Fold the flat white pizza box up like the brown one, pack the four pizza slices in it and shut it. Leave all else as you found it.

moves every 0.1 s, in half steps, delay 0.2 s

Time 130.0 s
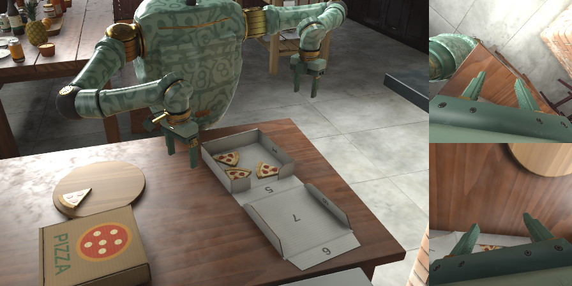C533 R465662474501600500435501576089e396618488 L575650556500600500569500428060e611596619

R409500479500514502500
R417498479500514500500
R436500486500510500500
R452500490500508502500
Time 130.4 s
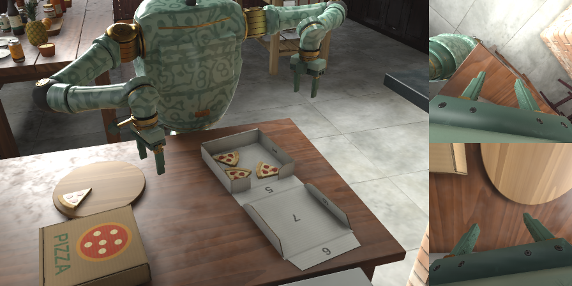C533 R445662469501600500443501582089e379615496 L575650556501600500569500428060e611596619

R444498486500508502500
R429498481500510500500
R415500479500514500500
R407502479500514500500
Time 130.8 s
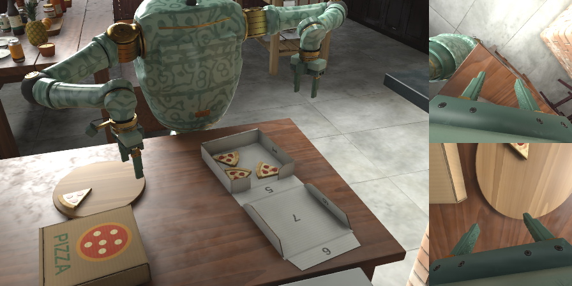C533 R434662466500600500448500586089e370613503 L575650556500600500569500428060e611596619

R407504479500514500500
R407508479498514502500
R407516479498512502500
R411520481500512500500
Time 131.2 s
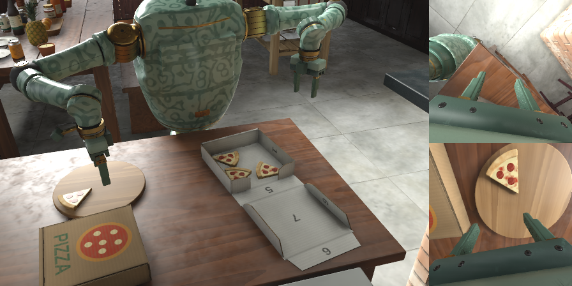C533 R413664461500600500458500591089e361608513 L575650556501600500569500428060e611596619

R426518485500510500500
R444514488500508500500
R470506495
R492502500
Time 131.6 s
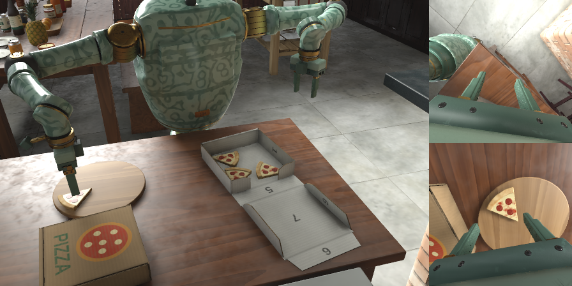C533 R396668458501600500465500594089e356604519 L575650556501600500569500428060e611596619

hold
hold
hold
hold
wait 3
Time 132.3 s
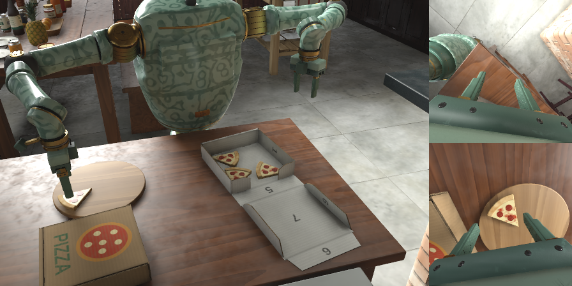C533 R395668457500600500466500594089e356604519 L575650556501600500569500428060e611596619

R498520500
R494540498
R494548498500498500500
R496548500
R498542500
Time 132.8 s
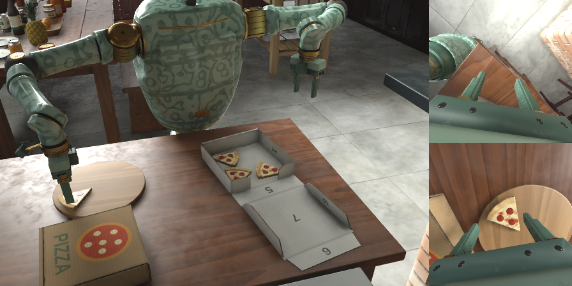C533 R394677457500600500465500593089e357606518 L575650556501600500569500428060e611596619

R500532500
R500518500
hold
hold
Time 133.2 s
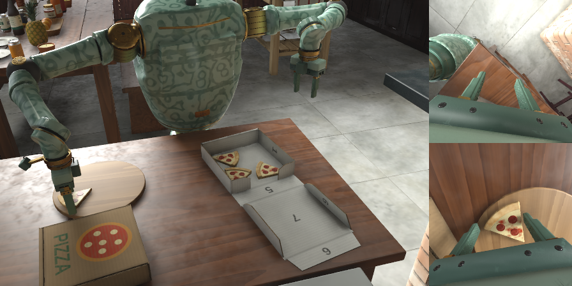C533 R394683457500600500465500594089e358608517 L575650556501600500569500428060e611596619

hold
R500498502500500500480
hold
hold
hold
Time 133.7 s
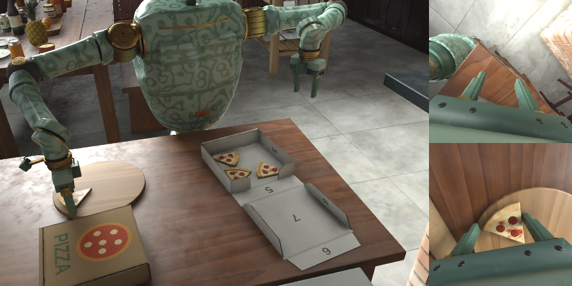C533 R394683457500600500465500593076e358608517 L575650556501600500569500428060e611596619

hold
hold
hold
hold
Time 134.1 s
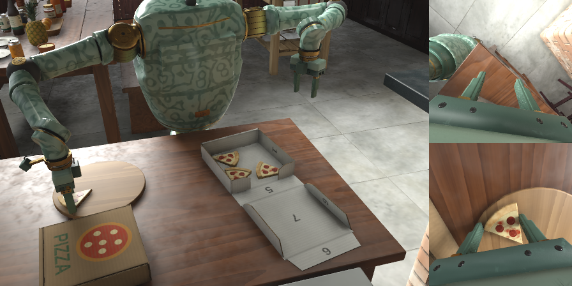C533 R394683457500600500465500593071e358608517 L575650556501600500569500428060e611596619

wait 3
R498498500
hold
R500500500
hold
hold
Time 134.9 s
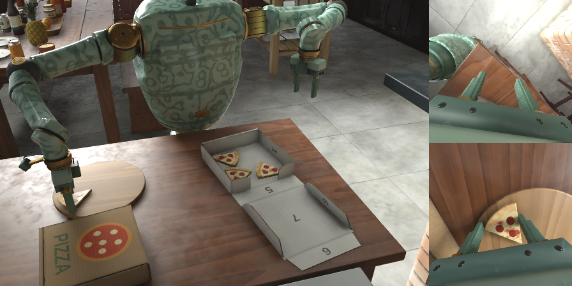C533 R394683457500600500465500594070e358608517 L575650556501600500569500428060e611596619

R500470500
R500440500
R502426502
R506428504
R522444505500498500500
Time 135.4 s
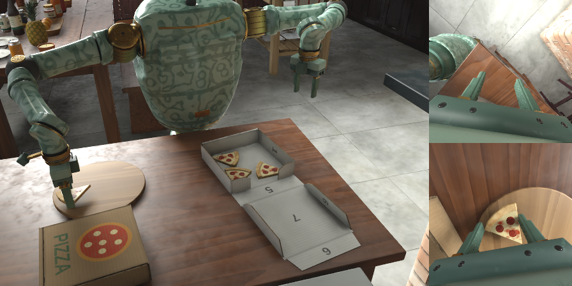C533 R394672457500600500465500594070e356605519 L575650556501600500569500428060e611596619

R542464508500496502500
R566480512500494500500
R585490517500490500500
R597494520500490500500
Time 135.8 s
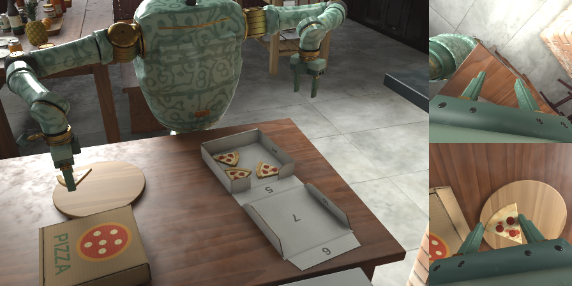C533 R401664458500600500463500593070e358606516 L575650556501600500569500428060e611596619

R599496522500490500500
R597496524500488500500
R599498526502488498500
R599500528502488498500
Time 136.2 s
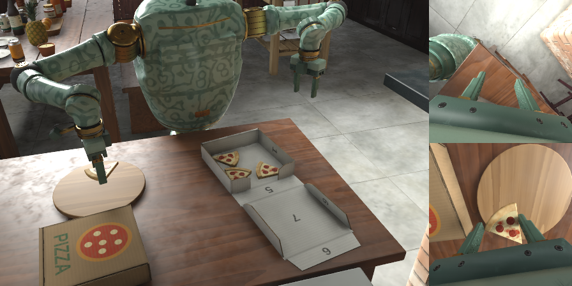C533 R422662463499600499455500590070e366612507 L575650556501600500569500428060e611596619

R597500530500488500500
R585498529500490500500
R573498525500490500500
R557500520500492498500
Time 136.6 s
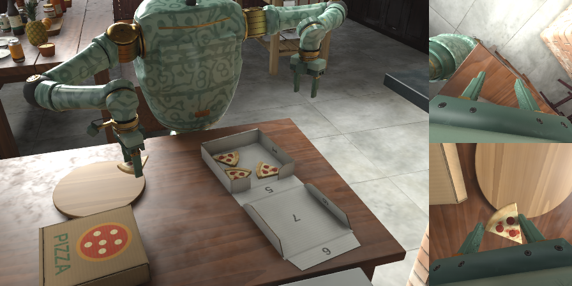C533 R446662469499600500447500585070e379617497 L575650556501600500569500428060e611596619

R549500518500494498500
R561498522500492500500
R581500529500490500500
R591500533500488498500
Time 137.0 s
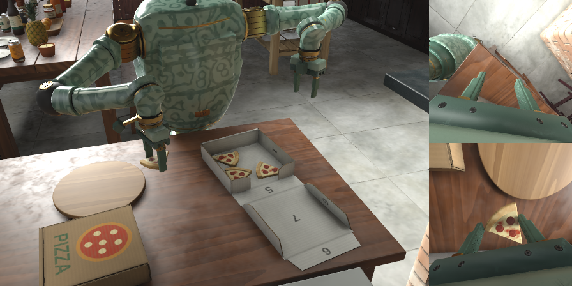C533 R457662473500600499442500582070e390618491 L575650556501600500569500428060e611596619

R593498537500488498500
R595498542500488500500
R593498541500488500500
R592500543500488498500
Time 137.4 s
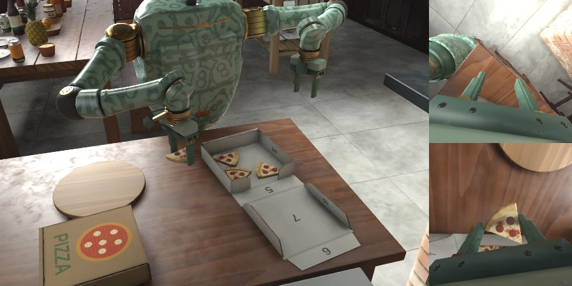C533 R478662481500600499435500576070e409619485 L575650556501600500569500428060e611596619

R590500545500490498500e592508497
R590502547502490498500e594510503
R588504549502490498500e592508509
R586508551500490498500e589508517
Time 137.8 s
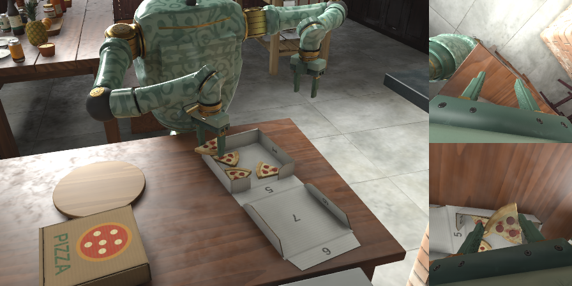C533 R499663491499600499429500570070e430620484 L575650556501600500569500428060e611596619

R584512553500490498500e587510525
R580516553500490498500e583514529
R576518551500490498500e579516533
R564516544500492498500e565514532
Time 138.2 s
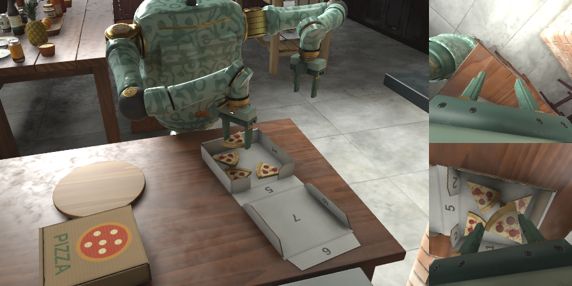C533 R518665502500600500424500565070e450622489 L575650556501600500569500428060e611596619

R549510534e549510530
R525506519500498498500
hold
R500500500
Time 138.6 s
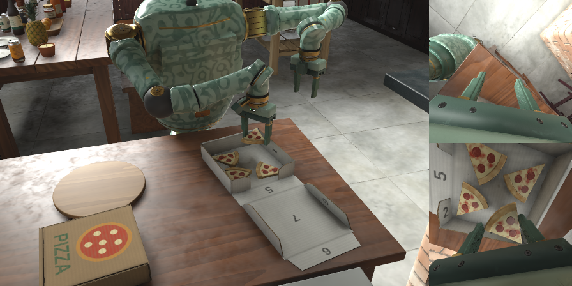C533 R531668511500600500421500561070e461624495 L575650556501600500569500428060e611596619

hold
R498502500
R494520500
R492542498
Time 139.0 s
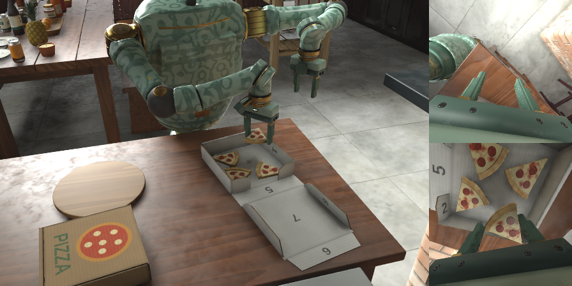C533 R531668511500600500420500560070e460624495 L575650556501600500569500428060e611596619

R494554500
R498558500
R498550500
R498536502
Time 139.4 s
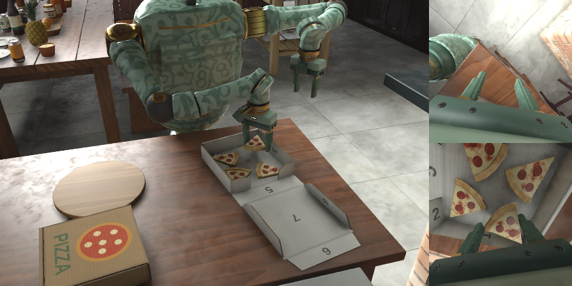C533 R530680510500600500420500560070e459632497 L575650556501600500569500428060e611596619

R500518502
hold
hold
R498498500
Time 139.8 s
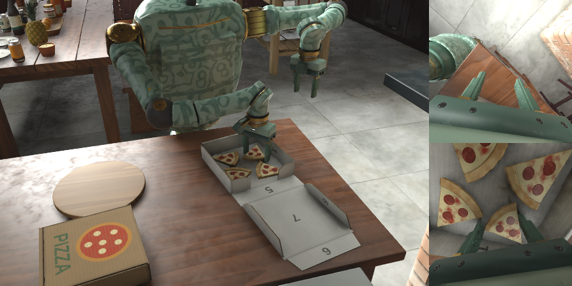C533 R530685511500600500420500560070e458635499 L575650556501600500569500428060e611596619

R498498500500500500519
hold
hold
hold
